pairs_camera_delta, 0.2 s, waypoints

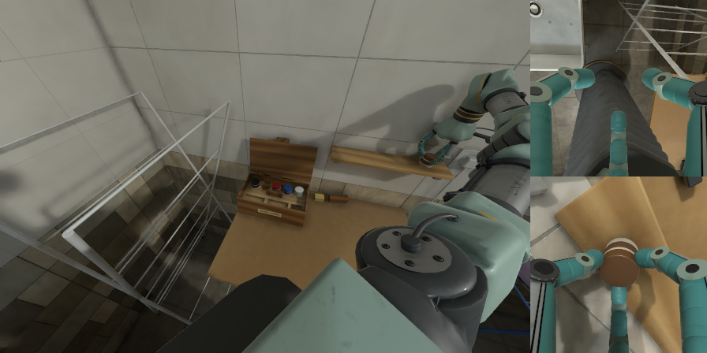R 608 -76 643, 5 67 74, -97 21 -13, 36, tips 0 -26 147, 23 13 146, -22 13 146. L -426 167 118, -16 58 80, -29 -80 52, 55, tips 0 35 147, 30 -18 147, -31 -18 147. Base. Head -38 42. Camera 718, 0 -74 -67

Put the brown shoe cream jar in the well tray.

R: position x=-4 y=-8 z=-11 rotation rx=+0.1 ry=+0.1 rz=+0.0 grip=-15 thumb thumb_x=+0 thumb_y=+7 thumb_z=-3 index index_x=-8 index_y=-5 index_z=-4 middle middle_x=+9 middle_y=-6 middle_z=-4 | L: position x=+0 y=+0 z=+0 rotation rx=+0.1 ry=+0.1 rz=-0.1 grip=+1 thumb thumb_x=+0 thumb_y=+0 thumb_z=+0 index index_x=+0 index_y=+0 index_z=+0 middle middle_x=+0 middle_y=+0 middle_z=+0 | base forward=+0 left=+0 turn_left=+0.0
